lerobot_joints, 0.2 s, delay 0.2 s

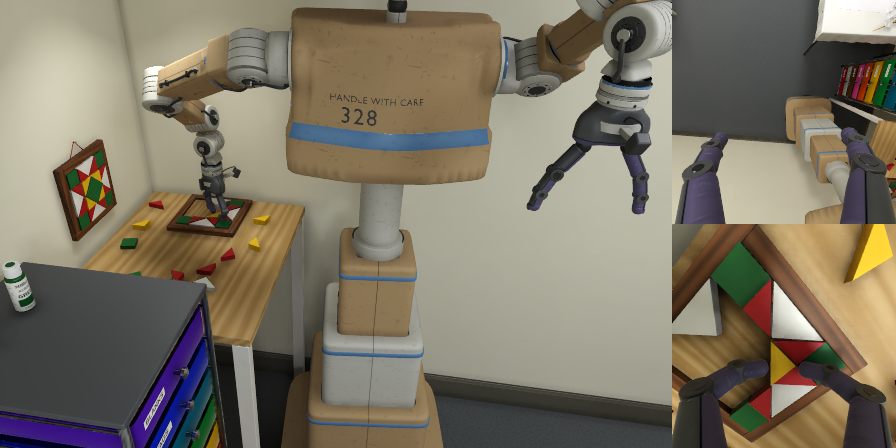R joints -49 58 -93 77 53 -13 38, -263 -462 24, 0 0 -100, 79 62 0, 30, tips 0 -24 130, 0 23 131. L joints 137 21 -123 85 -84 44 -127, 409 257 480, 0 0 -100, 0 -100 0, 126, tips 0 75 146, 0 -74 147. Torso joints 655. Base. Camera 1068 -95 840, -85 -1 -53, -2 100 3
{"right_j1.pos": -48.7, "right_j2.pos": 58.2, "right_j3.pos": -92.5, "right_j4.pos": 76.9, "right_j5.pos": 52.7, "right_j6.pos": -12.8, "right_j7.pos": 38.0, "right_grip.pos": 24, "right_thumb_x.pos": 0.0, "right_thumb_y.pos": -24.2, "right_thumb_z.pos": 130.4, "right_index_x.pos": 0.0, "right_index_y.pos": 22.7, "right_index_z.pos": 130.7, "left_j1.pos": 137.2, "left_j2.pos": 21.4, "left_j3.pos": -122.6, "left_j4.pos": 84.7, "left_j5.pos": -83.8, "left_j6.pos": 43.9, "left_j7.pos": -127.2, "left_grip.pos": 100, "left_thumb_x.pos": 0.0, "left_thumb_y.pos": 74.6, "left_thumb_z.pos": 146.0, "left_index_x.pos": 0.0, "left_index_y.pos": -74.0, "left_index_z.pos": 146.6, "t1.pos": 654.6, "forward.pos": 0.0, "left.pos": 0.0, "turn_left.pos": 0.0}

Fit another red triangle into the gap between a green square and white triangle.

{"right_j1.pos": -49.9, "right_j2.pos": 60.2, "right_j3.pos": -93.0, "right_j4.pos": 80.8, "right_j5.pos": 54.7, "right_j6.pos": -13.6, "right_j7.pos": 36.1, "right_grip.pos": 23, "right_thumb_x.pos": 0.0, "right_thumb_y.pos": -23.7, "right_thumb_z.pos": 130.4, "right_index_x.pos": 0.0, "right_index_y.pos": 22.9, "right_index_z.pos": 130.6, "left_j1.pos": 137.2, "left_j2.pos": 21.4, "left_j3.pos": -122.7, "left_j4.pos": 84.7, "left_j5.pos": -83.8, "left_j6.pos": 43.9, "left_j7.pos": -127.2, "left_grip.pos": 100, "left_thumb_x.pos": 0.0, "left_thumb_y.pos": 74.6, "left_thumb_z.pos": 146.0, "left_index_x.pos": 0.0, "left_index_y.pos": -74.0, "left_index_z.pos": 146.6, "t1.pos": 654.6, "forward.pos": 0.0, "left.pos": 0.0, "turn_left.pos": 0.0}
